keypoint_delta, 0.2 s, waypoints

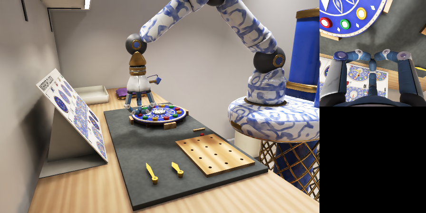R -84 258 755, -1 100 -1, 14 -1 -99, 10, tips 0 -14 132, 11 6 132, -11 6 132. Base. Camera 1176, -1 29 96, 100 4 0

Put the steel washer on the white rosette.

R520499548504500492501501512t500502499i496498497m505497497 B500500500
